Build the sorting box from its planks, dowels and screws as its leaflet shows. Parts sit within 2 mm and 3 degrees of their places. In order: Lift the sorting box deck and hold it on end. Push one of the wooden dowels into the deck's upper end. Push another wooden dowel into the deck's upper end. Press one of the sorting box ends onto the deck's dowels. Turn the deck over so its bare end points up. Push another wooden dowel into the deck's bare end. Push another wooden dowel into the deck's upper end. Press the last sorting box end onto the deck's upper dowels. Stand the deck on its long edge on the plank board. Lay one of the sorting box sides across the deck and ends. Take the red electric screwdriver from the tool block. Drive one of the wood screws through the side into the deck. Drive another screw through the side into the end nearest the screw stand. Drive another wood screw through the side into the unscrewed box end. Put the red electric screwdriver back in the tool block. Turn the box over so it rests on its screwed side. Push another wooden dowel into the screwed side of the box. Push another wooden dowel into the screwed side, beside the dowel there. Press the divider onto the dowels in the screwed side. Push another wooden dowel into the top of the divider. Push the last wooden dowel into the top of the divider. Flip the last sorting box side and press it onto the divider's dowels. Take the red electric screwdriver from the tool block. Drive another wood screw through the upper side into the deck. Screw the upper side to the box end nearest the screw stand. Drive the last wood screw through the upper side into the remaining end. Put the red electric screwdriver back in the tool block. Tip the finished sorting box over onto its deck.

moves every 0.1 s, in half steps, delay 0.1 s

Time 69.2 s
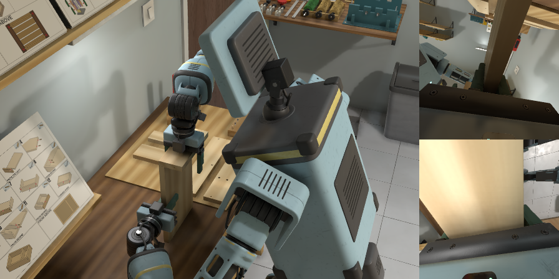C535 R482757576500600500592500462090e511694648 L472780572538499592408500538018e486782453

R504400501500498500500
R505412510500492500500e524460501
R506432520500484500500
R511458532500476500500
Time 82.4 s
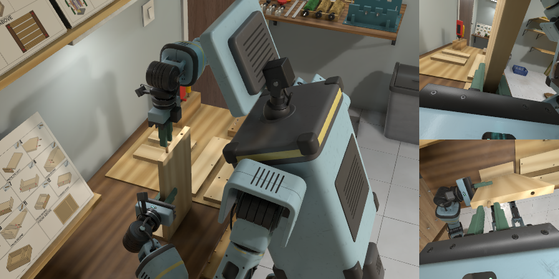C535 R470730569500600500538500592020e509686634 L472775573539499592592500461018e502800470

hold
hold
hold
R497506500
R497512500
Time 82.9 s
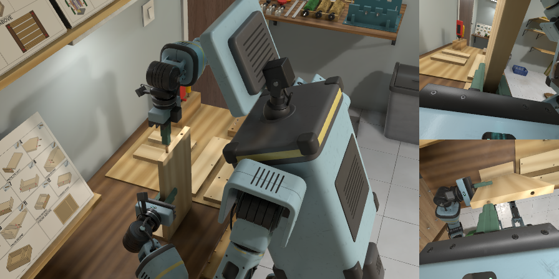C535 R470730569500600500538500592000e509686635 L472775573539499592592500461018e502800470

R499520499
R500524500
R500526500
R499534499
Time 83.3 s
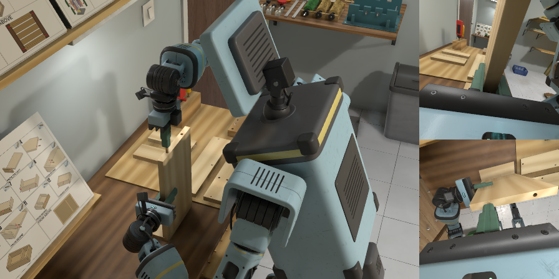C535 R470733569500600500538500592000e509688635 L472775573539499592592500461018e502800470

R497538500
R497542500
R497544500
R497544500
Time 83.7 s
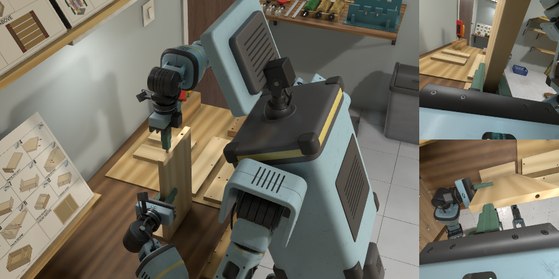C535 R470735569499600499538501592000e508689636 L472775573539500592592501461018e502800470

R497544500
hold
hold
R497530500
R497516500
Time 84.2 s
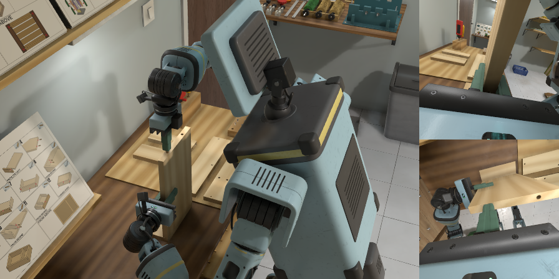C535 R470736569499600499538501592000e508690636 L472775573539499592592501461018e502800471

R499494504
R505472513e513478504
R518460536
R532466562
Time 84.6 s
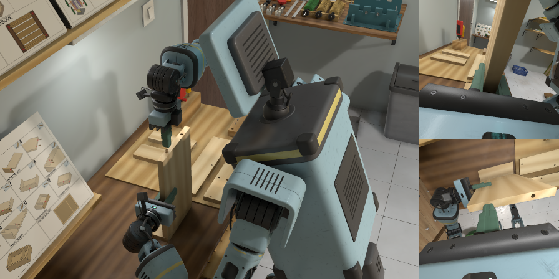C535 R471732571500600500538500592000e509688636 L472775573539499592592500461018e502801470

R539480585
R545488596
R549492597e554506589
R549492597e563504585
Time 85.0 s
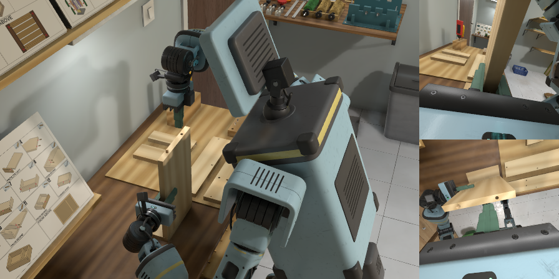C535 R480728589500600500538500592000e518686652 L472775573539499592592500461018e502801470

R548490599e567510581
R546492597e568518577
R546498594e569522570
R546504594e573524565
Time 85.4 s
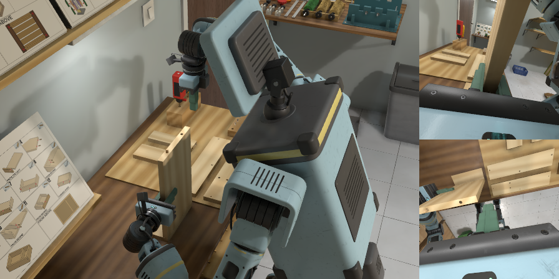C535 R490726611499600499538501592000e532689670 L472775573539499592592500461018e502800470

R544512590e574530561
R544520587e574536555
R543532583e574542550
R541540582501500499524e577544544
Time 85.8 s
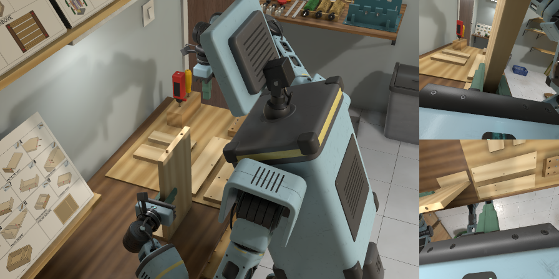C535 R500729630500600499538501592000e548695684 L472775573539499592592500461018e503800470

R541548579
R541556576
R540564575
R538570571
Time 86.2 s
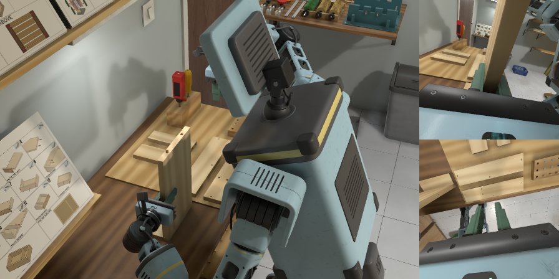C535 R509740648500600500538500592024e565706693 L472775573539499592592500461018e502800470

R538574571
R538574571
R539572569
R539572569
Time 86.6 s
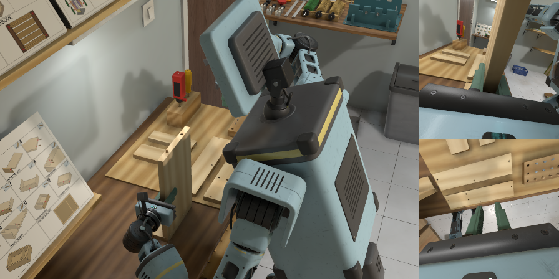C535 R517756663500600500538500592024e583718696 L472775573539499592592500461018e502800470

R540574572
R538574571
R538572571
R538572571
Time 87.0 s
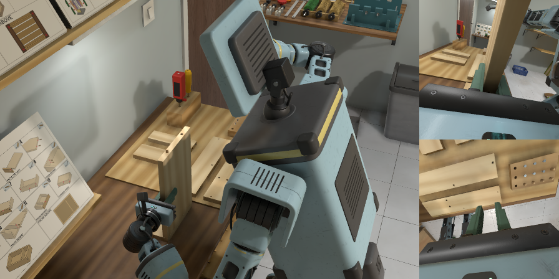C535 R525770677500600499538501593024e600725694 L472775573539499592592500461018e502800470

R539572569
R539572569
R538572571
R538570568e526510489 Le506502503
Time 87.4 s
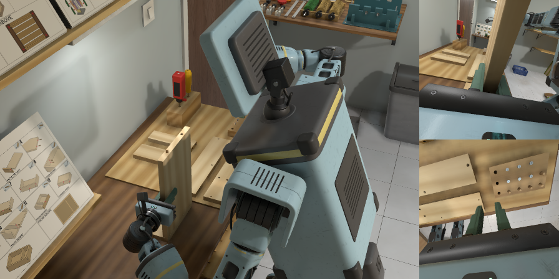C535 R535788694500600500538500593024e611727690 L472775573539499592592500461018e502800470

R530556555
R521538539
R512522519
hold
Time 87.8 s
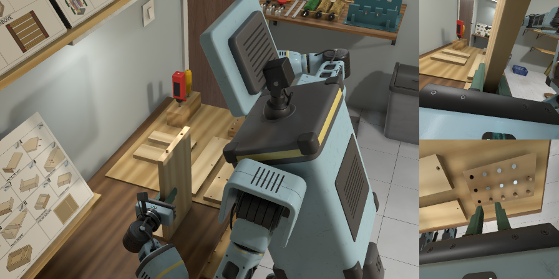C535 R541799705500600500538500593024e615728689 L472775573539499592592500461018e503800471

R499500501
hold
R499500499
R499510499500502500500
R499522499
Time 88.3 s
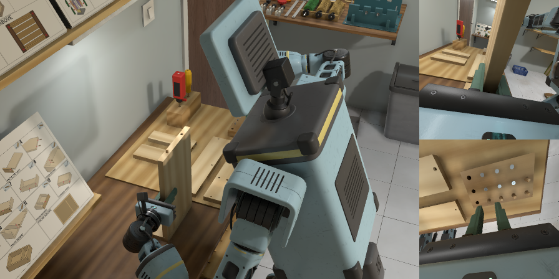C535 R541799705500600500538500592024e615728689 L472775573539499592592500461018e503800471

R497536500
R497542500
R499536499
R499524499
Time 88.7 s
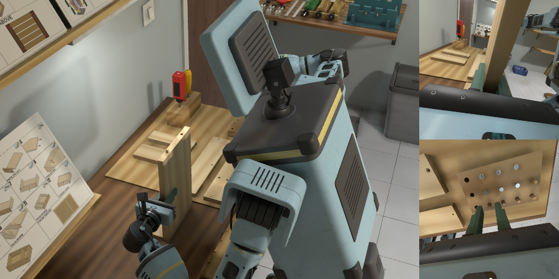C535 R540806705500600500539500592024e613728689 L472775573539499592592500461018e503800471

R499512499
hold
hold
R500500500500500500476
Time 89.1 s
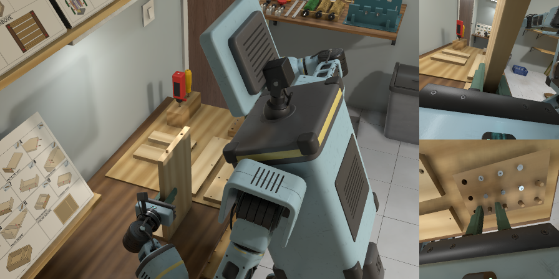C535 R540810705500600500539500592024e612729690 L472775573539499592592500461018e503800471

hold
hold
hold
hold
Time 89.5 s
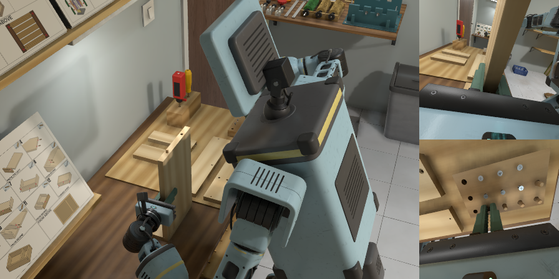C535 R541810705500600500539500592006e612729690 L472775573539499592592500461018e503800471

hold
R499490499
R499476499
R497458497
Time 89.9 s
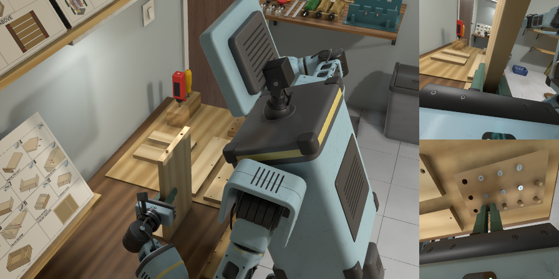C535 R540808705500600500539500592006e612729690 L472775573539499592592500461018e503800471

R494440492
R486428474
R474426451
R465426438
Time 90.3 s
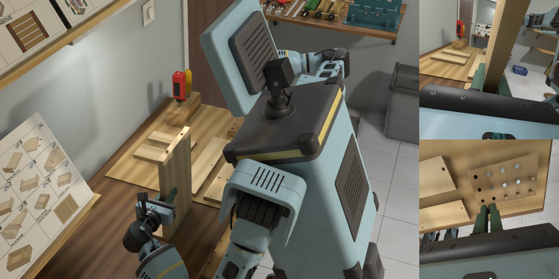C535 R538795701500600500539500592006e614728689 L472775573539499592592500461018e503800471

R461428431
R458428428
R458426425
R459426427
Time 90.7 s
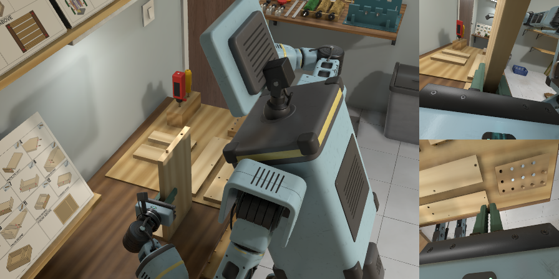C535 R530779686500600500539500592006e608727691 L472775573539499592592500461018e503800471

R459426427
R458426425e431474515 Le503502503
R458428425e426464516
R458426428
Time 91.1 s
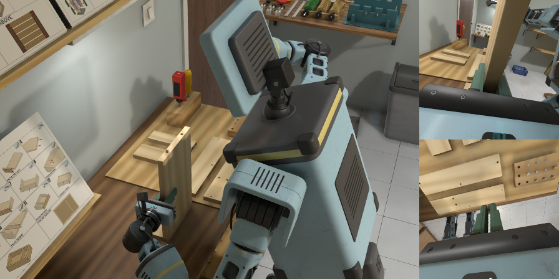C535 R521763670500600500539500592006e595723695 L472775573539499592592500461018e503801471

R459428427
R459426427
R458426428
R458428425e417446483
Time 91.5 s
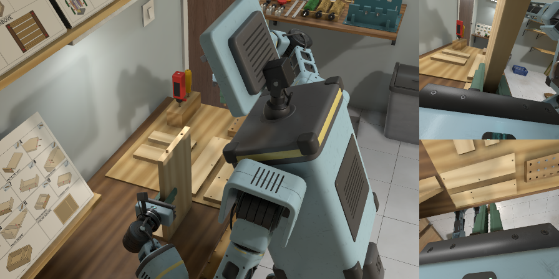C535 R513747655500600500539500592006e577714695 L472775573539499592592500461018e503801471

R458432425e421442476
R457438422
R457446420
R456456415
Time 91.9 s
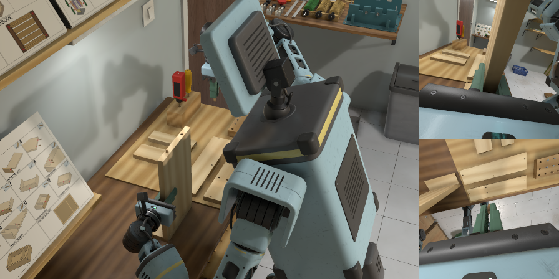C535 R504732638500600500539500592006e559702690 L472775573539499592592500461018e503800471

R454464414e423452448
R453472413e429456445
R451480408e427466440
R453488407e428472436
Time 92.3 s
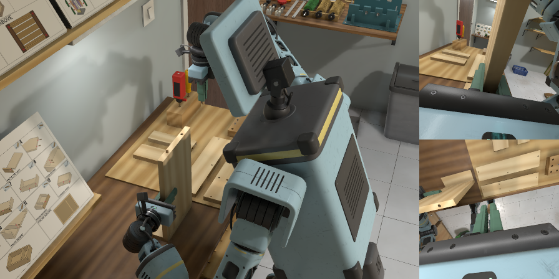C535 R494725619501600500539500592006e542692679 L472775573539499592592500461018e503801471

R453496407e434476433
R460508417e444484440
R468520435
R477526457
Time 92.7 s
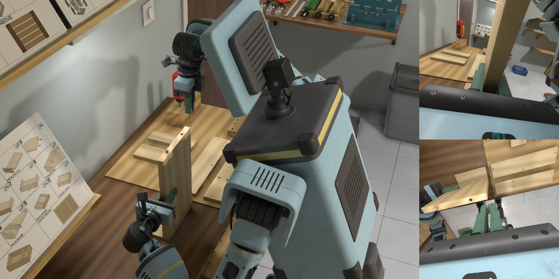C535 R485725600501600500539499592006e527687665 L472775573539499592592500461018e503801471

R489528479
R495520493
R499510499
hold
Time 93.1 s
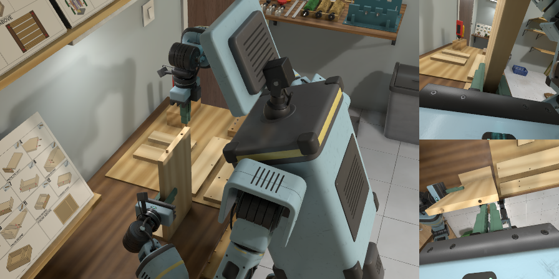C535 R483730596500600500539500592006e523688661 L472775573539499592592500461018e503800471

hold
hold
R496502496
R490506490
R485510484
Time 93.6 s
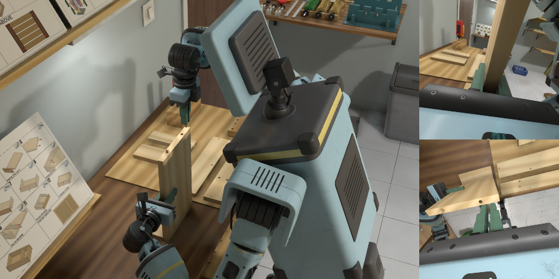C535 R483730595500600500539500592006e522689661 L472775573539499592592500461018e503800471

R484514479
R487516482
R490516490
R496516496
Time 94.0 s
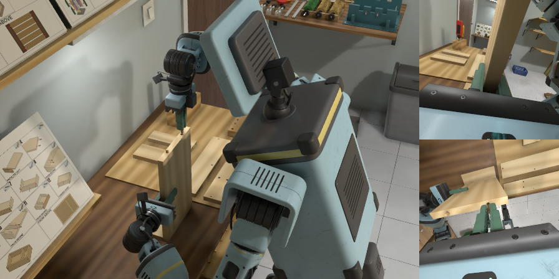C535 R480733592500600500539500592006e519690658 L472775573539499592592500461018e503800471

R499516499
R500514500
R499514499
hold
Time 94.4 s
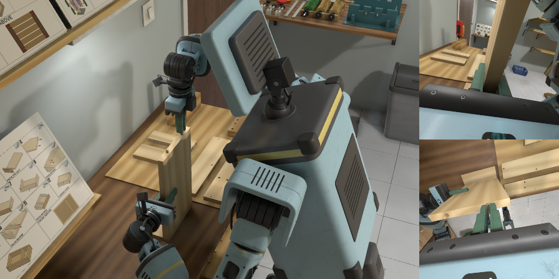C535 R480735592500600500539500592006e519691658 L472775573539499592592500461018e503800471

hold
hold
R499500499
hold
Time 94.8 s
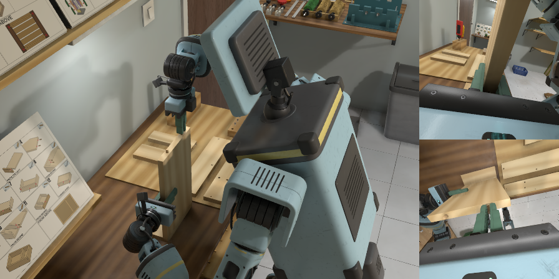C535 R480736592500600500539500592006e518691658 L472775573539499592592500461018e503800471

hold
hold
R500498500500500500514
hold
hold
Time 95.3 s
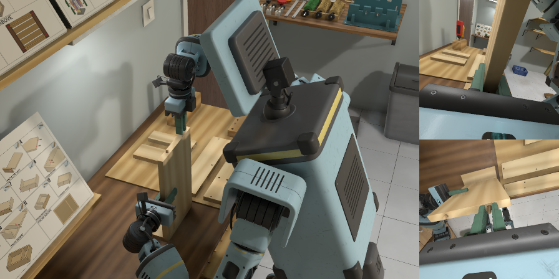C535 R480736592500600500539500592020e518691658 L472775573539499592592500461018e503800471

hold
hold
R497494500
R497486500
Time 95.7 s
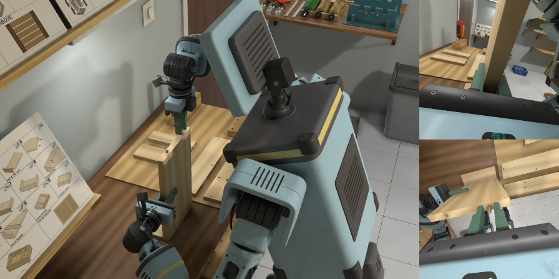C535 R480736592500600500539500592020e518691658 L472775573539499592592500461018e503800471

R500476500
R500472500
R500480500
hold
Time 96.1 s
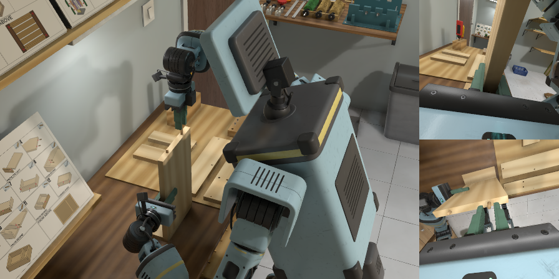C535 R480730592500600500539500592020e519689657 L472775573539499592592500461018e503800471

R500498500
R500500500500500500480
hold
R499500499
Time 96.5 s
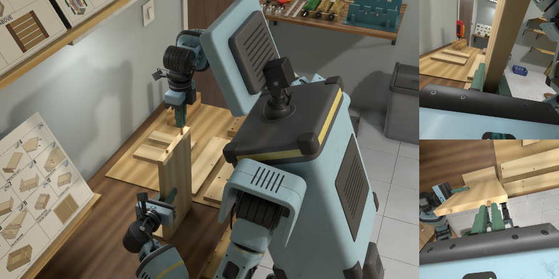C535 R480730592500600500539500592003e519689657 L472775573539499592592500461018e503800471

hold
R499502499
R500508500
R500516500
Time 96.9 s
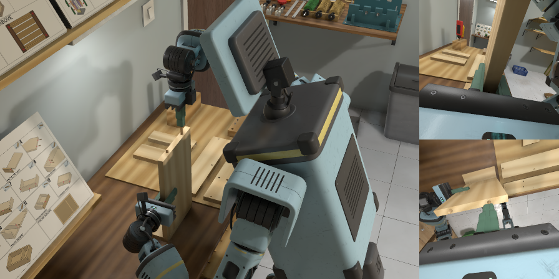C535 R480730592500600500539500592000e519689657 L472775573539499592592500461018e503800471

R497522500
R499526499
R499528499
R499536499
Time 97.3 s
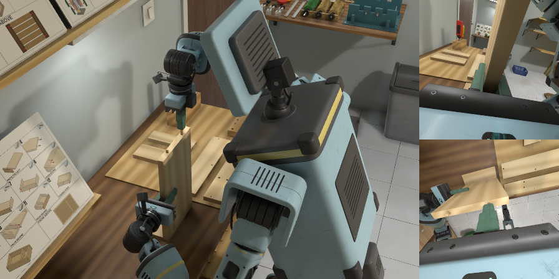C535 R480733592500600500539500592000e519690658 L472775573539499592592501461018e503800471

R497540500
R497544500
R497544500501500499500
R497542500
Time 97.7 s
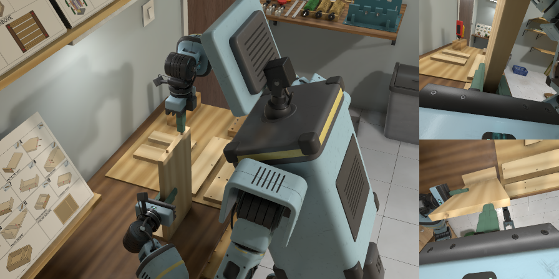C535 R480735592499600499539501592000e518692658 L472775573539499592592500461018e503800471

R497542500
hold
hold
R497528500e499504501
R497516500
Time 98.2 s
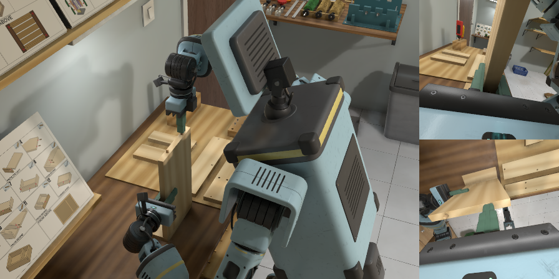C535 R480736592499600499539501592000e518692658 L472775573539499592592500461018e503800471

R497494503501502499500
R497472506501508499500
R495460517500526500500
R490470529500542500500
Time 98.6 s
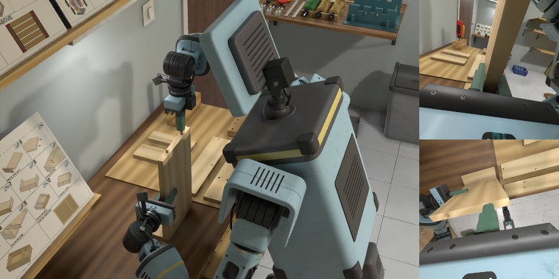C535 R479733592500600500541500591000e519690658 L472775573539499592592500461018e503801471

R485486540500556500500
R482494546500564500500e525486517
R483496547500566500500e526486519
R483496547499566501500e522490518
